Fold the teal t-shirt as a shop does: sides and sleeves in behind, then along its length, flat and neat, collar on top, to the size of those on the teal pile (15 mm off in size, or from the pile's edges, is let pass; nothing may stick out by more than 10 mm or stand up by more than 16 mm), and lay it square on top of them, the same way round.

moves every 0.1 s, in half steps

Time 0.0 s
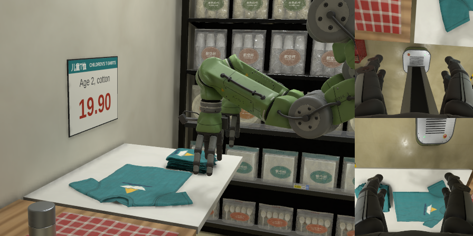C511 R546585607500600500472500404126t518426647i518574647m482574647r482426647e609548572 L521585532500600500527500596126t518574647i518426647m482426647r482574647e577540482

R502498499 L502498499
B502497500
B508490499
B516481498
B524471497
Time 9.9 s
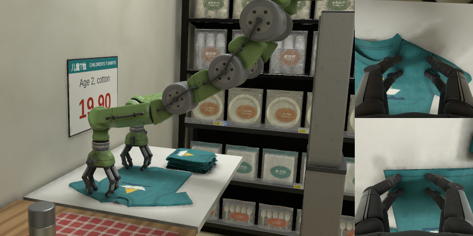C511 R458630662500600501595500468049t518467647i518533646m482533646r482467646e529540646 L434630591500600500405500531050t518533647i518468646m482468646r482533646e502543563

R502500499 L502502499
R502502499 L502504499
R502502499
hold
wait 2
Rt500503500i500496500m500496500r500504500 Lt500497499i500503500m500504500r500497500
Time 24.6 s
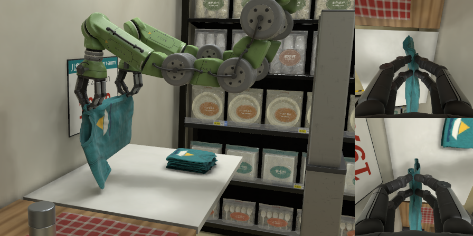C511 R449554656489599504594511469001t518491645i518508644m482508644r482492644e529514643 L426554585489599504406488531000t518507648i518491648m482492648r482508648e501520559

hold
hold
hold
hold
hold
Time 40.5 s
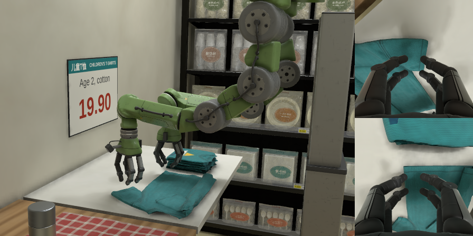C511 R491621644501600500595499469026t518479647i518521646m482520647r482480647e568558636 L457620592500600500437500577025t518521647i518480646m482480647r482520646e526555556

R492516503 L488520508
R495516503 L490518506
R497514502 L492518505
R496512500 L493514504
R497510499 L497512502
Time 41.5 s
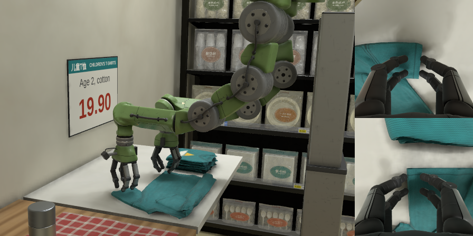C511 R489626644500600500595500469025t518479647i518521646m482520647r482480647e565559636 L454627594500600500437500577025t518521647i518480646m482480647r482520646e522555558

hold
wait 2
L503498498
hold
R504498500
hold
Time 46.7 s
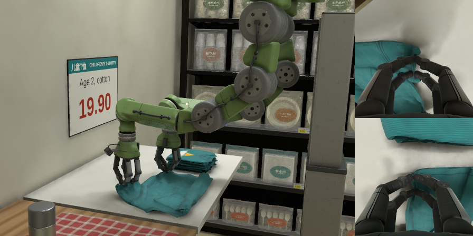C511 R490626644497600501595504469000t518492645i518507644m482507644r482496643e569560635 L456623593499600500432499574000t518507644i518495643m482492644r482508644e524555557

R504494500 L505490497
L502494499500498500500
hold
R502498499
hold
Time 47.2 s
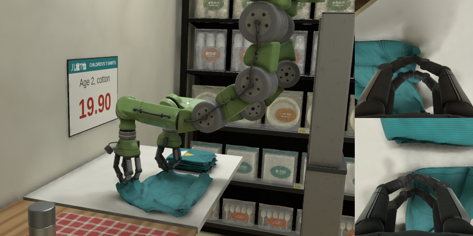C511 R491625644496600502595504469000t518492645i518507644m482507644r482496643e570560635 L456621593500600500431500573000t518507644i518495643m482492644r482508644e525555557

hold
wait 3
R502498499499500503500 L504494500500498500500
R502498499500500504500 L508490497501496502500
R504496500502500506500 L510488496501494502500
R508496497503500505500 L513486494501492502500
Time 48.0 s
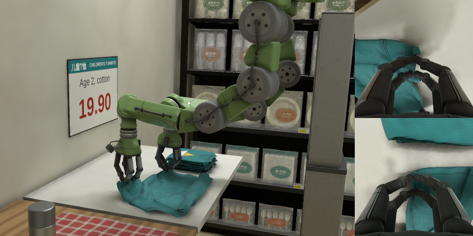C511 R491625643494600502595507469000t518492645i518507644m482507644r482496643e572561635 L457620593499600501429499571000t518507644i518495643m482492644r482508644e526555556

R508494497503500508500 L516480495504490502500
R508494497504500510500 L518478495505488504500
R509496499504500510500 L522476493503486505500
R511496498505500511500 L525476491503484505500
R511496498503500512500 L525480491503484505500
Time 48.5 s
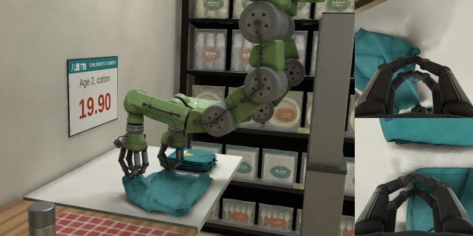C511 R492624643486599505594515469000t518492645i518507644m482507644r482496643e578562634 L462614591495600504422494562000t518507644i518495643m482492644r482508644e533557553

R510496496503500512500 L528482492505484504500
R510496496503500512500 L528482492503482505500
R510496496505500511500 L530484491503480505500
R511498498505500511500 L531486490504480507500
R511498498503498512500 L533486489504482507500
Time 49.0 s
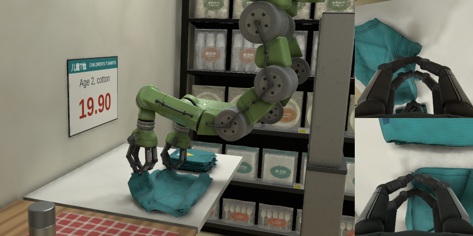C511 R494623643475597509592526470000t518492645i518507644m482507644r482496643e586563634 L469610589489599506413487548000t518507644i518495643m482493644r482508644e542559548

R511498495502500511500 L534486490502482506500
R510498496502500511500t500527483i500464474 L534488490502482506500
R510498496505500511500 L532494491504480507500
R511500498505500511500 L531496490504480507500
R510500496505500511500 L533500489503482508500
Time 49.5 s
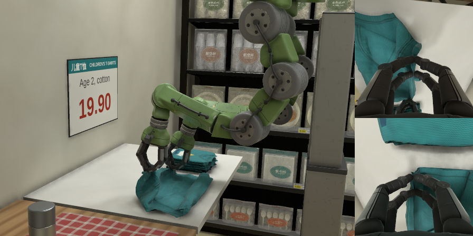C511 R496623642466593512589536471000t518492645i518507644m482506644r482497642e594563634 L477607586481598506407480531000t518507644i518495643m482493644r482508644e553561542

R511500495503500512500 L534502490501482509500
R511500495503500512500 L534504490501482509500
R512502497504500510500 L532506491501482509500
R512502497504500510500 L532510491502482511500
R512502497503500512500 L531510492504482510500
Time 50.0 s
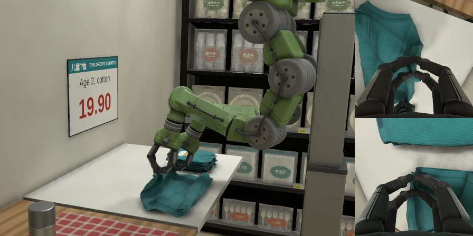C511 R498623641458590514585544472000t518492645i518507644m482506644r482497642e602563634 L484608584473596504405473517000t517507644i518495643m482493644r482508644e563562535

R512504497503500512500 L531512490503482508500
R510502496503500512500 L530512491501482509500r500463474
R510502496505500511500 L529514493500482512500
R510504496505500511500 L529516493500484512500
R510504496503500512500 L526518493501486509500
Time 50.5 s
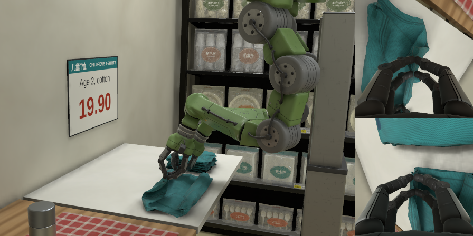C511 R501624640448584518580555474000t518492645i518507644m482506644r482497642e609562636 L492612582463593500407463500000t517507644i518495643m482493644r482508644e569562527

R510504496502498511500 L526520493501486509500m500536475
R508504497504498510500 L525520494499486510500
R508504497504500510500 L521518496498488508500
R506504498503500508500 L517518496499490506500
R503504498502500506500 L512514497500492504500
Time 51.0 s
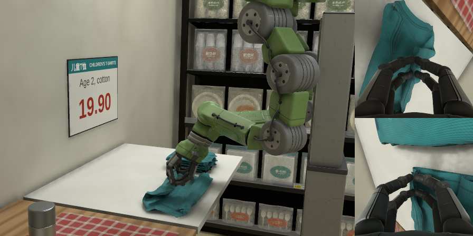C511 R502625640442579520575562476000t518492645i518507644m482506644r482497642e614562637 L497617580457590495411456490000t517507644i518495643m482493643r482508644e570562521

R504504500502500506500 L510512496500494504500
L508508497499494503500
hold
hold
hold
hold
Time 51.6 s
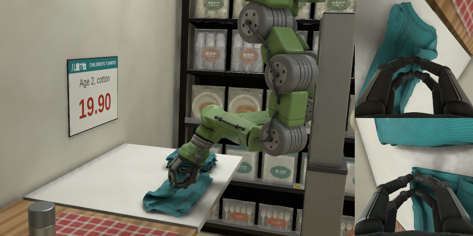C511 R503625640439577520573564476000t518492645i518507644m482506644r482497642e615561638 L499619580455589493412454486000t517507644i518495643m482493643r482508644e570562520

hold
L500502500
hold
L500500500
hold
L500498500501500502500
hold
R502500499 L503502501
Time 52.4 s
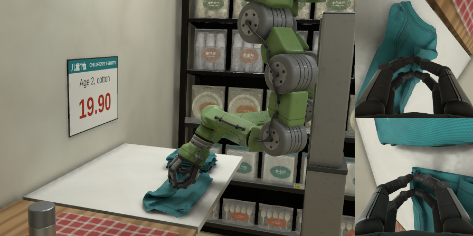C511 R503625640439577520573564476000t518492645i518507644m482506644r482497642e615561638 L499619580454589493413454486000t517507644i518495643m482493643r482508644e570562520

R502500499501500502500 L504504500498498501500
R503502498 L504506500499496503500
R503502498500500504500 L506508501500494504500
R506504498500500504500 L507508503500492504500
R506504498502500503500 L507508503499492506500
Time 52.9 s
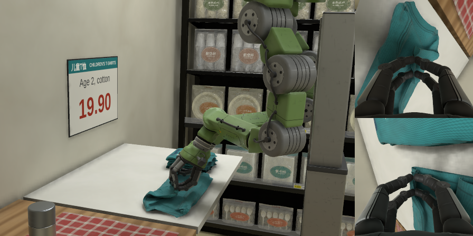C511 R503626639437575521571566477000t518492645i518507644m482506644r482497642e617561639 L500621580452587491414451483000t517507644i518495643m482493643r482508644e569562519

R506504498502500503500 L507508503499492506500
R504504500500500504500 L507510500498492504500
R504502500500500504500 L507510500499492503500
R506502498500500504500 L506510501500492504500
R505504497502500503500 L507510503499492506500
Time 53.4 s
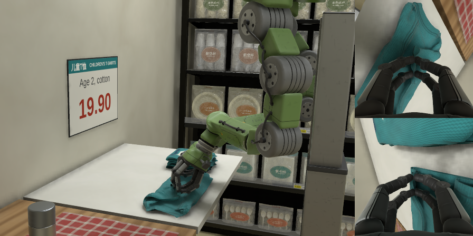C511 R504627639435573521569568477000t518492645i518507644m482506644r482497642e618561640 L502623580450585487418448477000t517507644i518495643m482493643r482508644e566563520

R505504497502500503500 L508510502499492506500
R504502500500500504500 L507508500498492504500
R504502500500500504500 L506508501498492504500
R504502500 L504506502499494503500
R503502498501500502500 L503504501
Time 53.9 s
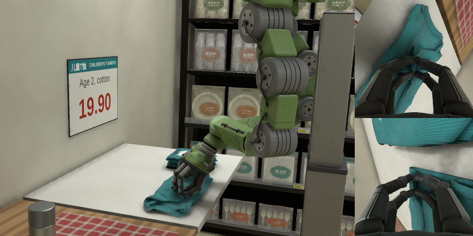C511 R506628639432570522567571478000t518492645i518507644m482506644r482497642e620561641 L503625581447583482422444472000t517507644i518495643m482493643r482508644e564564521

L502504499500498500500
R500500500
hold
hold
hold
R503494498t500526484i500464475r500532477e499486503 L506494501i500532477r500463474e497486499
